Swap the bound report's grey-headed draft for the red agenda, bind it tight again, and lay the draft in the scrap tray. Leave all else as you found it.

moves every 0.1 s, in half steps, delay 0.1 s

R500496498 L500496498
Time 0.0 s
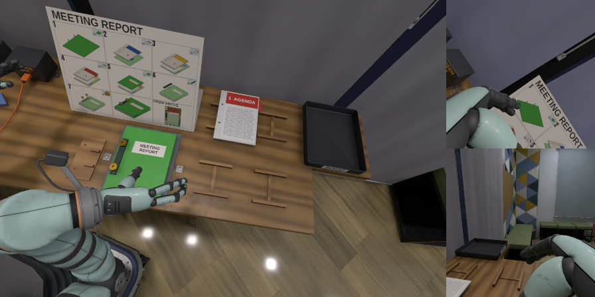C564 R481605284536566566593480469081t513490603i518589604m503590605e448650236 L394605342591490541536468413081t513510603i518411604m503411605e319654275

hold
R498496502497498496500
R497494509495492493500e508500497
R496490513492488487500e510500496
R495488519489486480500e516498497
R492486526484482474500e520498497
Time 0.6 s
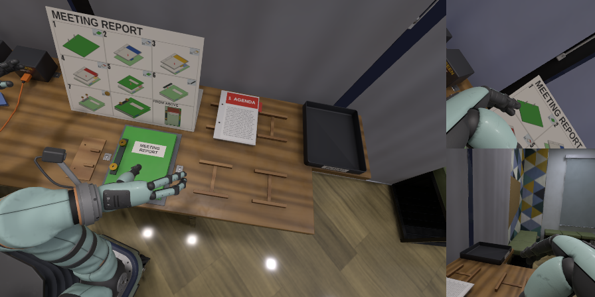C564 R481603287537567565593472476081t513490603i518589604m503590605e449649236 L394605342591490541536468413081t513510603i518411604m503411605e319654275

R491482532479478469500e524496496
R490478536475474459500e527494494
R486476539472474452500e531496491
R484474541469474444500e533494491
R483472545465474433500e537492490
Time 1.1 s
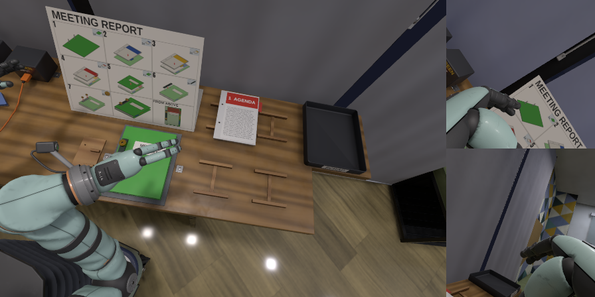C564 R478598298552564557573432510081t513490603i518589604m503590605e457648235 L394605342591490541536468413081t513510603i518411604m503411605e319654275

R479470546461474423500e541492489
R473468547458476414500e542488487
R467468548456480402500e544486487
R459470545456486394500e546484484
R451474545457490383500e546482484
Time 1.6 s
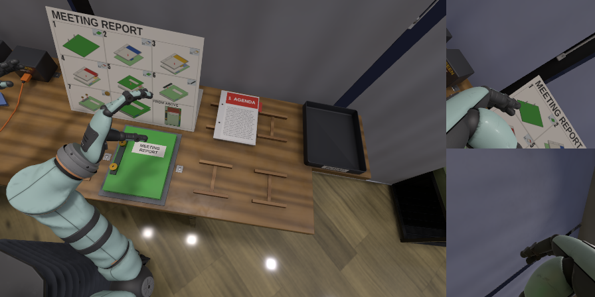C564 R472590310581532549504413549081t513490603i518589604m503590605e466645232 L394605342591490541537468413081t513510603i518411604m503411605e320654275

R440480544459494375500e548478482
R429494540464498368500e549476480
R420508533471500361500e549474480
R413526528478500356500e547474478
R408548521486498352500e547472478
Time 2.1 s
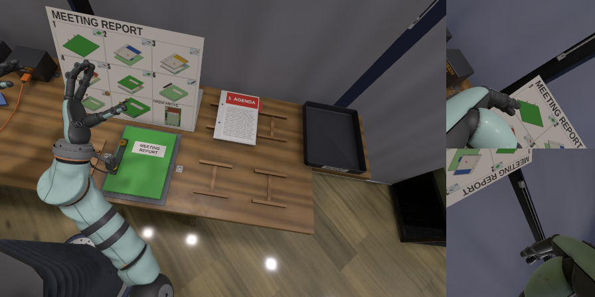C564 R450587323558438554430496571081t513490603i518589604m503590605e481638227 L394605342591490541536468413081t513510603i518411604m503411605e319654275

R397558505497488357500e548464482
R392546483505464382500e549454490
R395532462500444411500e548446496
R406538448490438427500e545444501
R426552441483442432500e539446502
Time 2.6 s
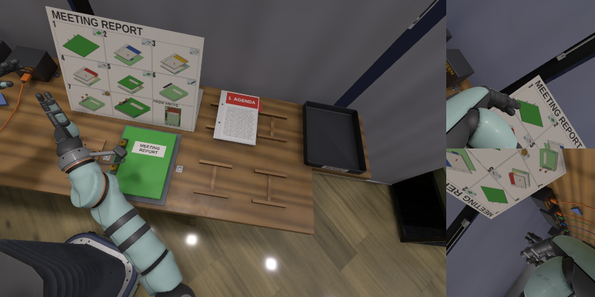C564 R419600317459426552442566548081t513490603i518589604m503590605e493626224 L394605342591490541536468413081t513510603i518411604m503411605e319654275

R452566441477452431500e535448500
R479574443473460432500e530448499
R502576447471470436500e526450498
R521572452472478440500e522452498
R533566456473484444500e520456497
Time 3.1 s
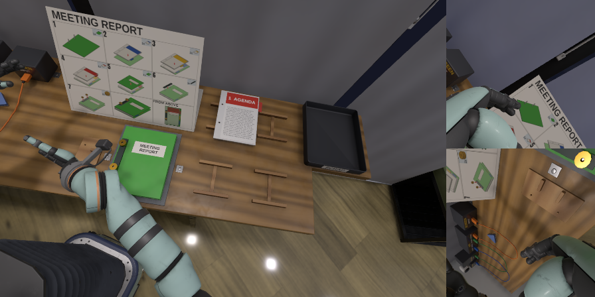C564 R413620303414474543478596515081t513490603i518589604m503590605e500615223 L394605342591490541536468413081t513510603i518411604m503411605e320654275

R542556461474490450500e516460497 L498498498
R547544466476494455500e514464498
R546534472479498461500e510470498
R541526477483500468500e508476499
R533516480486502476500e506480499
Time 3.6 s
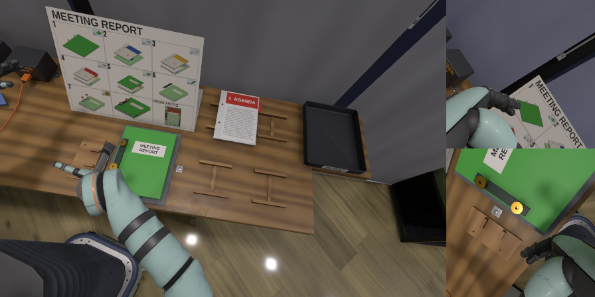C564 R425636294410521538520598493081t513490603i518589604m503590605e505605221 L394605342591490541536468413081t513510603i518411604m503411605e319654275

R524510486489502482500e504486501
R513504492494502489500e500492502
R503500495
R499498496500500498500
hold
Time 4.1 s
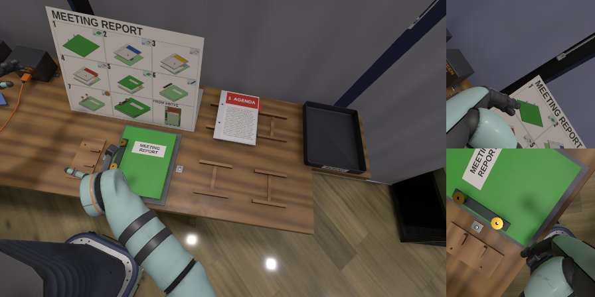C564 R430639291413534537531594487081t513490603i518589604m503590605e506601220 L394605342591490541536468413081t513510603i518411604m503411605e319654274

hold
hold
hold
R498496498
R496494499
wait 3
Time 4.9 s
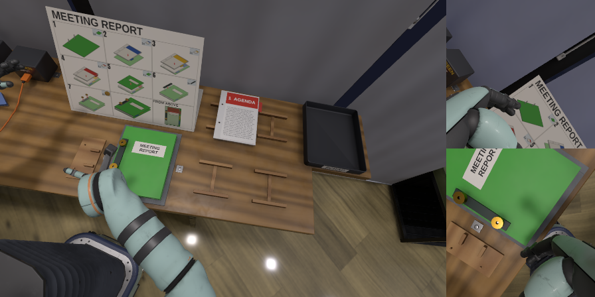C564 R430639291414534537531594487081t513490603i518589604m503590605e506601221 L394605342591490541536468413081t513510603i518411604m503411605e319654274

L500496498502500502500
L508488497511502506500
L517476493522506513500
L528464487538510520500e495488529
L539454479553510530500e494482537
L550448470569512539500e488472551
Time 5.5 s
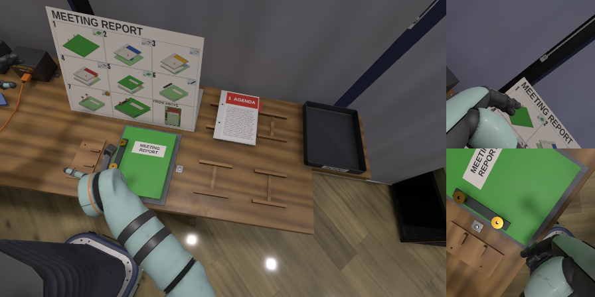C564 R430639291414534537531594487081t513490603i518589604m503590605e506601221 L398601341593493536535487407081t513510603i518411604m503411605e318653278

L558446460583514547500e483464557
L564450447598514553500e480454564
L568460434615512558500e477444571
L567478424632510564500e473434571
L562502419647510567500e471422572
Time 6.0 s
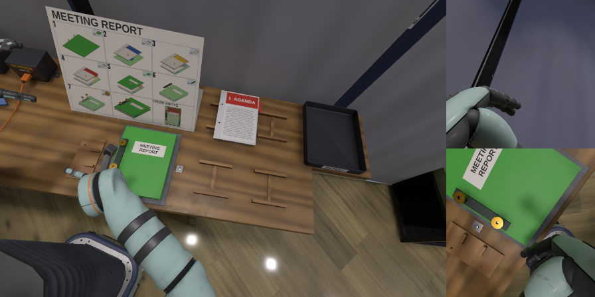C564 R430639291414534537531594487081t513490603i518589604m503590605e506601221 L415589328595512528510573433081t513510603i518411604m503411605e315642295

L552532423657512568500e469410570
L536564433667514568500e466402564
L515592453675518567500
L492612475679528564500
L469622497676540562500e476392536
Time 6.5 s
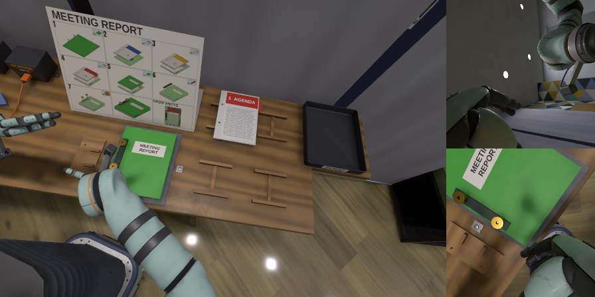C564 R430639291414534537531594487081t513490603i518589604m503590605e506601221 L427605310588511546454543578081t513510603i518411604m503410605e304611315

L449618512670554559500e484394529
L436606517659568557500e496404523
L433588513645580557500e511416518
L434568507629592558500e529420518
L440548504615600558500e543426517
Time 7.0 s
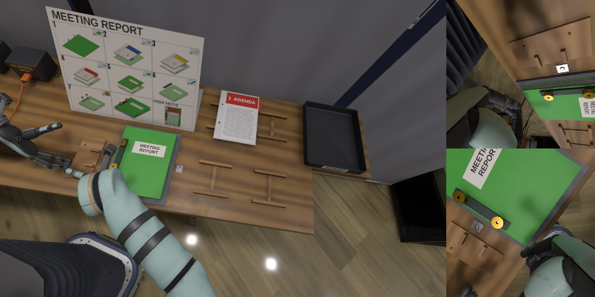C564 R430639291414534537531594487081t513490603i518589604m503590605e506601221 L414633311599514506509415552081t513510603i518411604m503410605e302591319

L446530503601600559500e553430516
L449514508589596559500e559432513
L452498518576586558500e558438507
L456486525566574556500e557440501
L460474529557564553500e546446499
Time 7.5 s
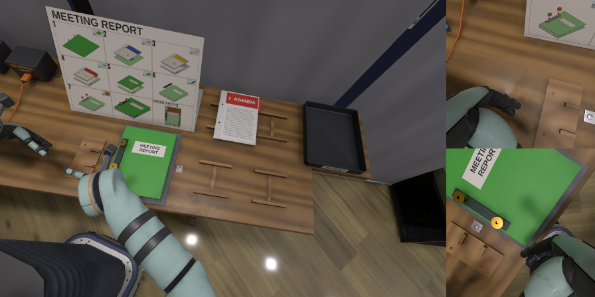C564 R430639291413534537531594487081t513490603i518589604m503590605e506601221 L398643313557576469549438438081t513510603i518411604m503410605e315572322

L464470530550552549500e544452495
L470466527541540542500e534460495
L475468522532530535500e529470493
L484474515523520527500e525474494
L489478508515512518500e515480495
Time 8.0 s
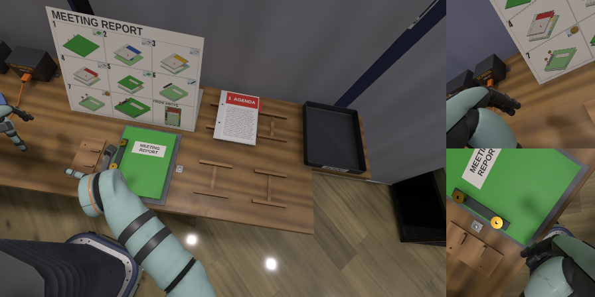C564 R430639291413534537531594487081t513490603i518589604m503590605e506601221 L387636323508599493526491404081t513510603i518411604m503410605e324560321

L492490503508506509500
hold
hold
hold
hold
hold
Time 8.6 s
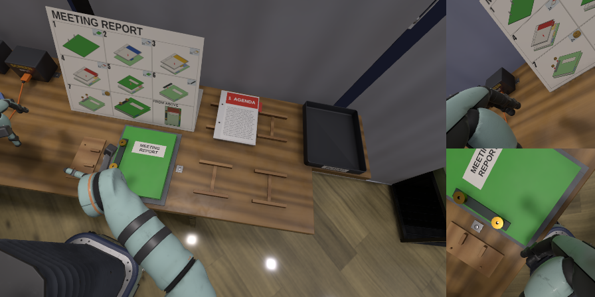C564 R430639291413534537531594487081t513490603i518589604m503590605e506601221 L385634324500600500521500402081t513510603i518411604m503410605e326557320

hold
L497496496
hold
L497496496
hold
L498496498
hold
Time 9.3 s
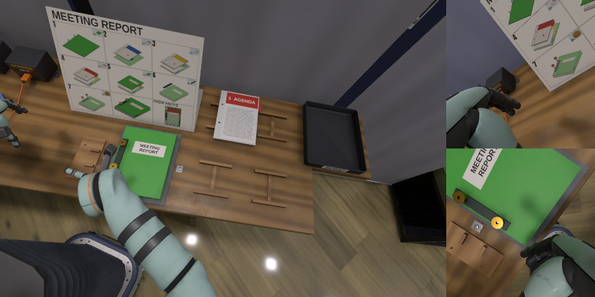C564 R430639291413534537531594487081t513490603i518589604m503590605e506601221 L385633324500600500521500402081t513510603i518411604m503410605e326557320

B501496502
B503487506
B506477511
B508467515
B510458519
B512451522
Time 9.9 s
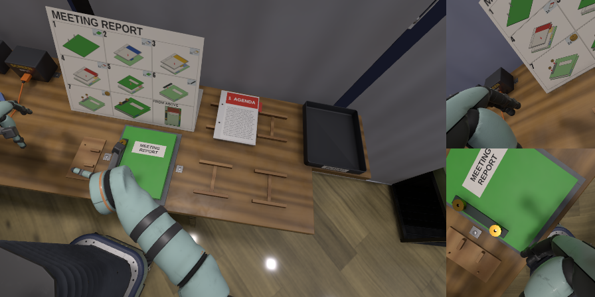C564 R438639292412534533532594488081t513490603i518589604m503590605e520601225 L392633323500600499525499403081t513510603i518411604m503410605e336557316

B514445525
B515440528
R502498498 B516438529
B517437529
B516438529
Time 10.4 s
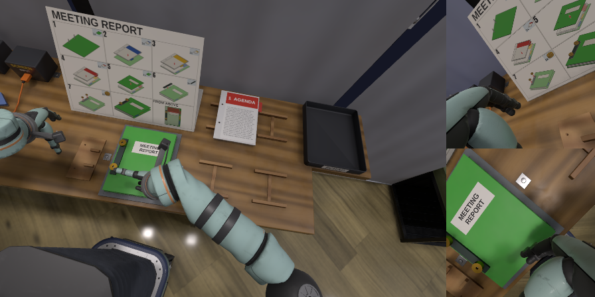C564 R460639293409534525533594491081t513490603i518589604m503590605e545601233 L411633320500600499533499406081t513510603i518411604m503410605e353557309

B515441527
B514445525
B513451523
B510458520
B508467515
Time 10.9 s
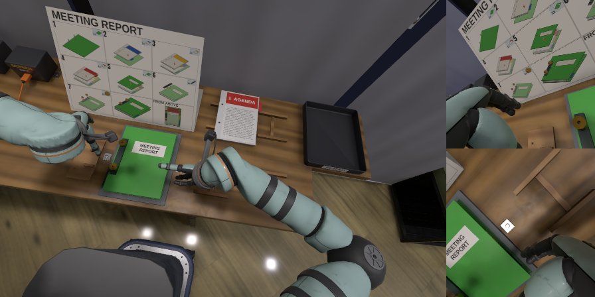C564 R484639298407534516533594494081t513490603i518589604m503590605e574601247 L433633319500600500543500410081t513510603i518411604m503410605e375557302

B506476511
B503486506
hold
hold
hold
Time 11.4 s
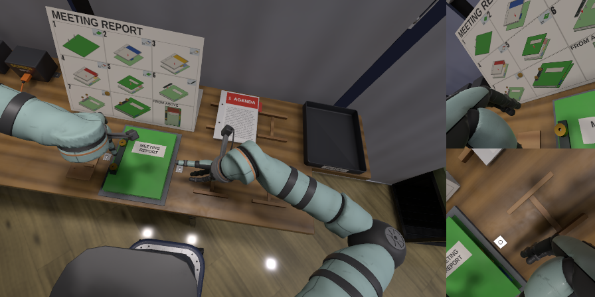C564 R492639300407534513534594496081t513490603i518589604m503590605e584601252 L440633319500600499546500411081t513510603i518411604m503410605e383557300

hold
hold
hold
hold
hold
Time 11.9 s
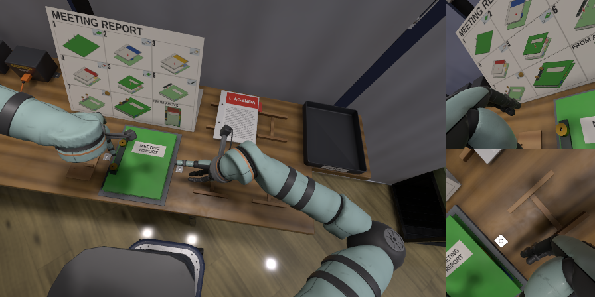C564 R492639300407534513534594496081t513490603i518589604m503590605e584601252 L440633319500600499546500411081t513510603i518411604m503410605e383557300

L498506502500504500500t500499500i500501500m500502500
L499518508500506500500t500493501i500507501m500507500
L500532514500512500500t500489501i500512501m500512500
L503546520502518500500t500485501i500514501m500512500
L504550522502518500500t500487500i500512500m500512500
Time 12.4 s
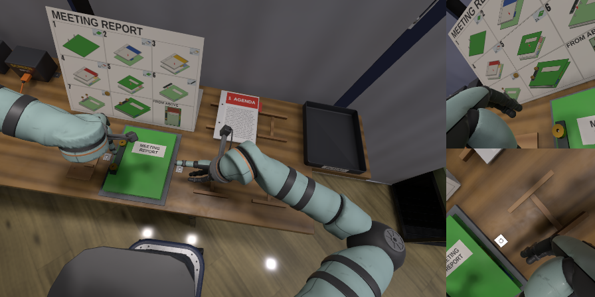C564 R492639300407534513534594496081t513490603i518589604m503590605e584601252 L440638321500600499541499409074t513504604i518418605m504417605e383560301

L502548522502518500500t500488500i500511500m500512500
L501538516502514498500t500488500i500511500m500512500
L499522508500510498500t500494500i500505500m500510500
L500508502t500496500i500505500m500505500
Lt500497500m500503500
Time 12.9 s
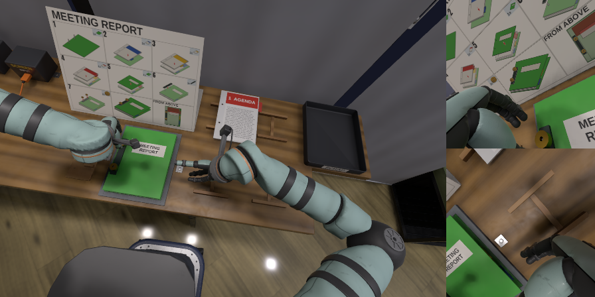C564 R492639300407534513534594496081t513490603i518589604m503590605e584601252 L441650327500600500527500404037t513486605i518435606m504437605e383568303

L500498498t500491498i500508498m500503499
Lt500499500i500501500m500501500
Lt500494499i500505499m500503499
L498500498t500501501i500500501m500501501
L500504498t500492499i500505500m500502500
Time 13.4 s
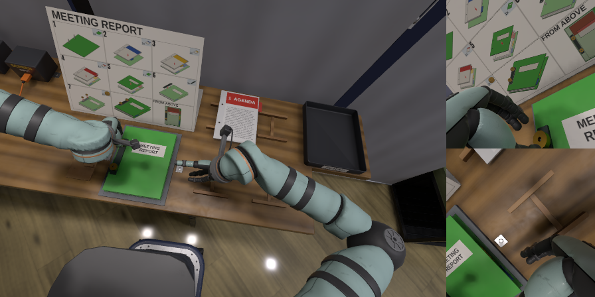C564 R492639300407534513534594496081t513490603i518589604m503590605e584601252 L441650327500600500527500404029t513481604i518440605m504439605e383568303

L500510500t501482495i500511497m500506498
L500516500t500501500i500499500m500501500
L500520498i500495501m500499501
L500518498
L500512498
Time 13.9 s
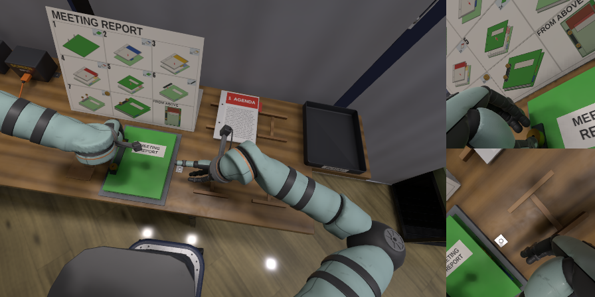C564 R492639300407534513534594496081t513490603i518589604m503590605e584601252 L441655327500600500527500404022t513477604i518443605m504442605e384572304

L500508498
Le506500501
hold
hold
hold
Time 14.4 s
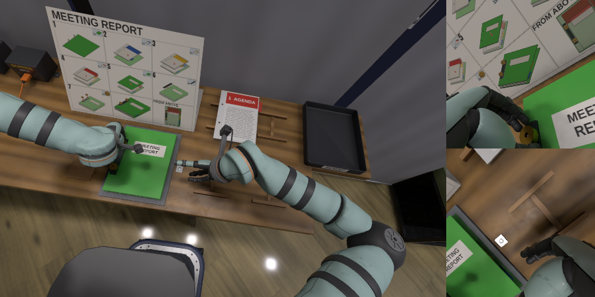C564 R492639300407534513534594496081t513490603i518589604m503590605e584601252 L441657327500600500527500404026t513480604i518441606m504441606e385572304

L500496498502498500500t500498500i500504500m500503500
L500496498502496500500t500496500i500506500m500506500
L500498498500494500500i500506500
L500498498500494500500t500496501i500506500m500506500e511492502
L500496498500496500500t500497501i500501500e514488502
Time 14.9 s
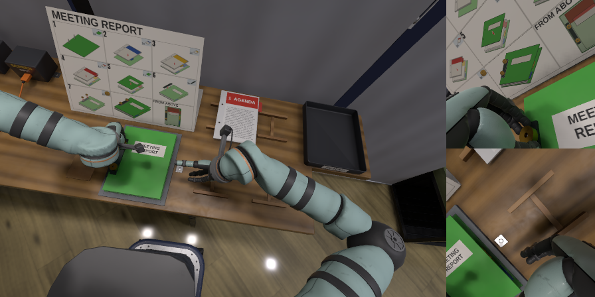C564 R492639300407534513534594496081t513490603i518589604m503590605e584601252 L441657327500600500531500405018t513477604i518446606m504446606e386572304

L499496496500488500500t500497499i500504499m500502499e519492503
L500498498500454500500t501487495i499511496m500505497
L498498500500416500500t502478491i499517493m500508496
L500496498500400500500t504476490i499517493m500508496
L500496498500396500500t505475490
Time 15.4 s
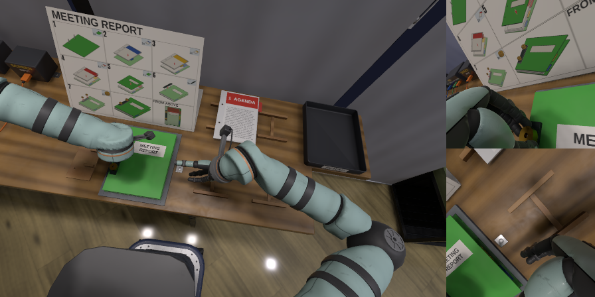C564 R492639300407534513534594496081t513490603i518589604m503590605e584601252 L441657327500600500569500428014t511475604i518449605m503449605e394571306

L498496498500396500500i499517493
L498496498500396500500
L498496498500396500500e518542501
L498496498500398500500
L497496496500398500500
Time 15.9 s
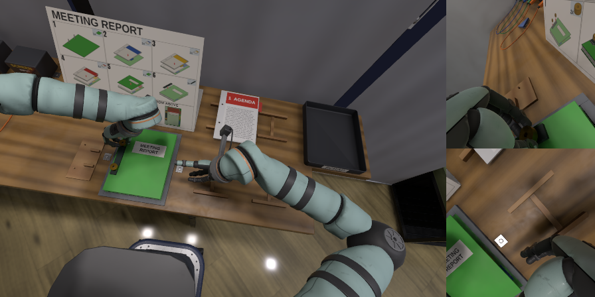C564 R492639300407534513534594496081t513490603i518589604m503590605e584601252 L441657327500600500598500520013t511474604i518448605m503449605e404580307

L497496496502398500500
L498496498502398498500
L497496496500396498500e464556492
L499498496500398500500
L498498498500398500500
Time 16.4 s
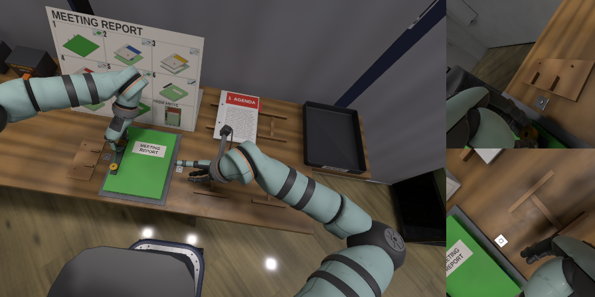C564 R492639300407534513534594496081t513490603i518589604m503590605e584601252 L441657327500600500536500593013t512474604i518448605m503449604e398593306

L499496496502396500500
L499498496502396500500
L499498496500398498500
L500496498500396498500e443582447
L500496498500396500500
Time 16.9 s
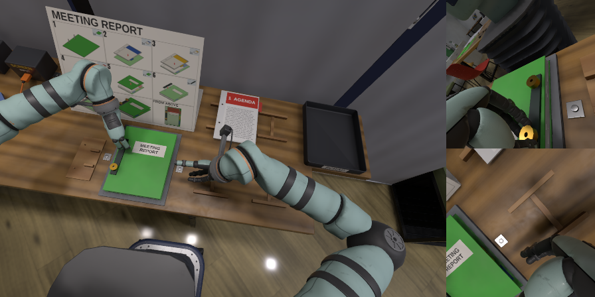C564 R492639300407534513534594496081t513490603i518589604m503590605e584601252 L441657327500600500434500575013t512474604i518448605m503449604e378615294

L500498498500396500500t506476490m501506498
L500498498500396500500e471574432
L502496498502396500500
L502498498502396500500
L502498498500404498500e492542449
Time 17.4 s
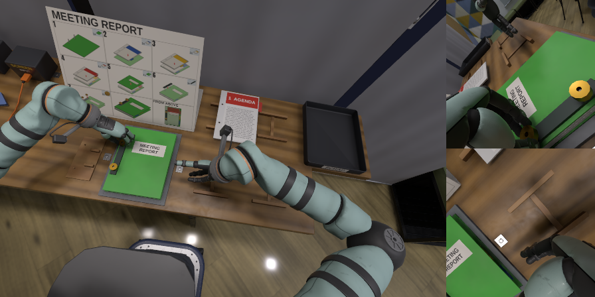C564 R492639300407534513534594496081t513490603i518589604m503590605e584601252 L441657327499600501400499495013t513474604i518448605m504449605e370631279

L502496498500440498500
hold
hold
hold
L501496496500500500500
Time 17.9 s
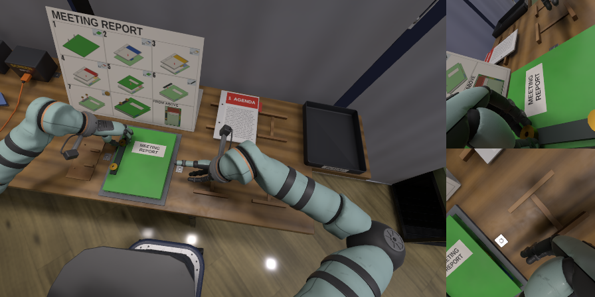C564 R491639300407534513534594496081t513490603i518589604m503590605e584601252 L441657327500600500409500459013t514474604i518448605m504449605e369637272

Lt503481493i499514495m500504498
L502496498500502500500t501494498i500505498m500502499
L500498498500504500500t500501500i500499500m500499500
L500498498500504500500t500501500
L500496498500512500500t500501500i500498500m500498500
L499498496500548502500t500502500i500498500m500497500
L500498498500584502500t500504500i500495500m500494500
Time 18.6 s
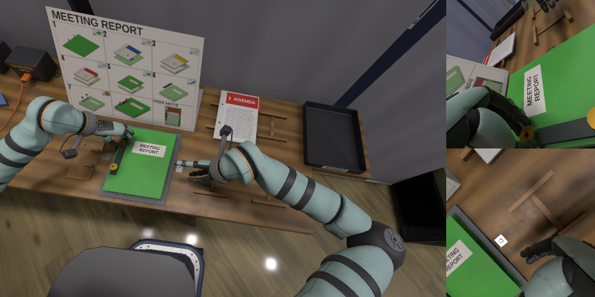C564 R492639300407534513534594496081t513490603i518589604m503590605e584601252 L441657327500600500405500469018t513477604i518446605m503447605e369634275

L498496500500600500500m500493500
L498496500500604500500t500502500m500495500
L498496498500604500500i499499500m500498500
L500496498500606500500
L500496498500604500500
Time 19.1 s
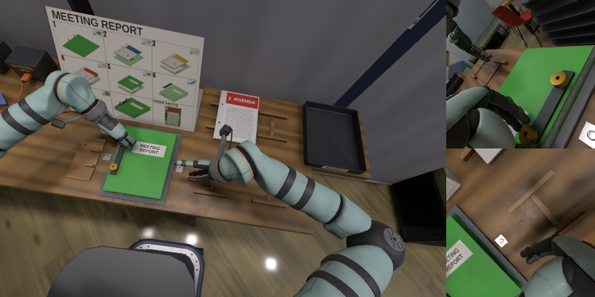C564 R491639300407534513534594496081t513490603i518589604m503590605e584601252 L441657327500600500421499561027t513480604i518441606m503441605e375615293

L500494500500604500500
L500494500500604500500
L500496498502604500500
L500498498502604500500e573444525
L500498498500604502500
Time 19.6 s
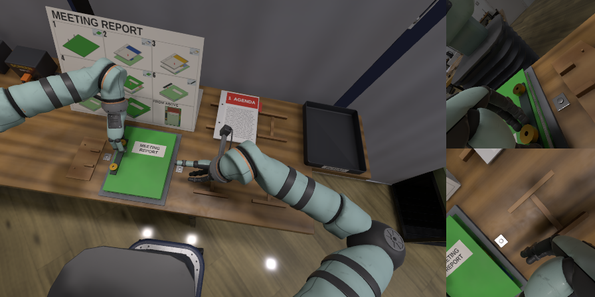C564 R492639300407534513534594496081t513490603i518589604m503590605e584601252 L441657327500600500498500600027t513480604i517441605m503441605e390599303

L500496498500606502500
L500498498500606500500
L500498498500604500500
L499498496500604500500
L497498496500604500500e504466501
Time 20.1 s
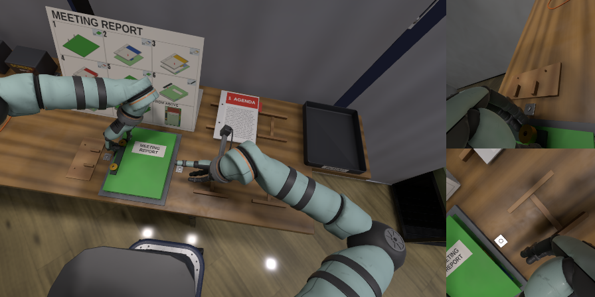C564 R492639300407534513534594496081t513490603i518589604m503590605e584601252 L441657327500600500583500555027t513480604i517441605m503441605e404584307

L498496498500604500500
L500496498500604500500
L500496498500602500500
L500498498500602500500e467476497
L500498498500602500500
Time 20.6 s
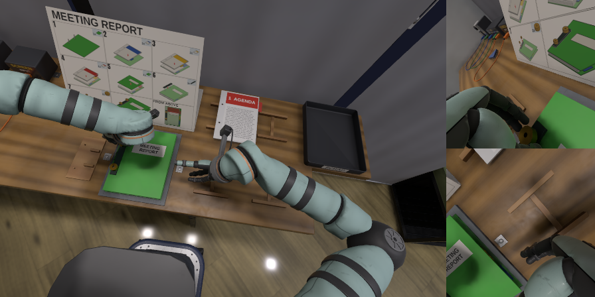C564 R492639300407534513534594496081t513490603i518589604m503590605e584601252 L441657327500600500591500458027t513480604i517441605m503441605e401573306

L498498498500602500500
L497496496500594500500
L499496496500558498500
L500496498500518498500
hold
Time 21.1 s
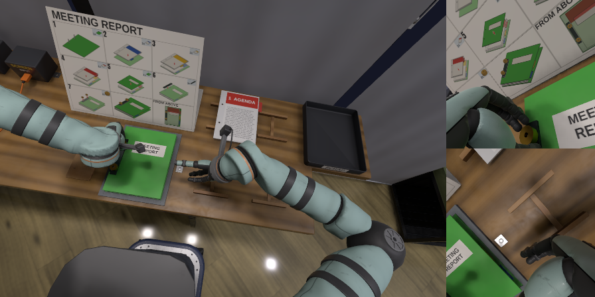C564 R492639300407534513534594496081t513490603i518589604m503590605e584601252 L441656327500600500528500404027t513480604i517441605m503441605e389568304

hold
L498498498
hold
L496498499
hold
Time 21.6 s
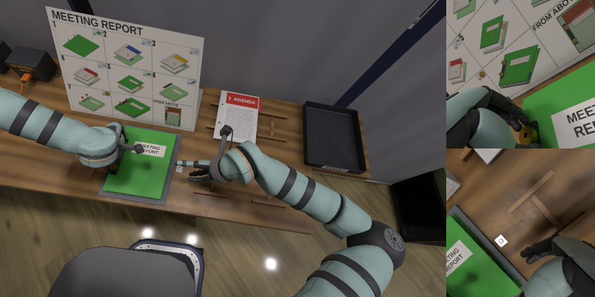C564 R492639300407534513534594496081t513490603i518589604m503590605e584601252 L441657327500600500528500404027t513480604i517441605m503441605e388568304

hold
hold
L500498498t500496501i500506500m500504501
L500498498500498500500
L500496498500496500500t499495500i500506500m500505500
L500496498500496500500t499494500i500505500m500506500
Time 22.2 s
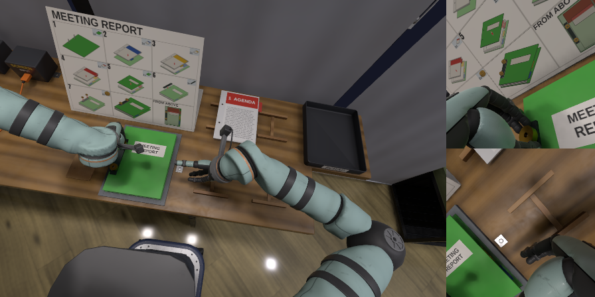C564 R492639300407534513534594496081t513490603i518589604m503590605e584601252 L441657327500600500529500404020t513478605i517446606m503444606e388568304

L500498498500496500500t500496499i500503499m500502499
L499498496500488500500t501492498i500506498m500502499
L500498498502454500500t502487496i500509497m500502498
L498498500502416500500t502487496m500503499
L498496498500400500500t502486496i499510497m500503499
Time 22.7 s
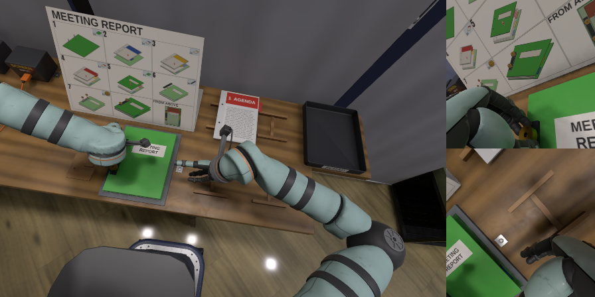C564 R492639300407534513534594496081t513490603i518589604m503590605e584601252 L441657327500600501553500415015t512475605i518447606m503447605e392569305

L500496498500396500500t503485495i499511496m500503499e544536507
L498498498500396500500t503483494i499513495m500504498
L498496498500396500500
L498496498500398500500t504483494
L497496496502398498500
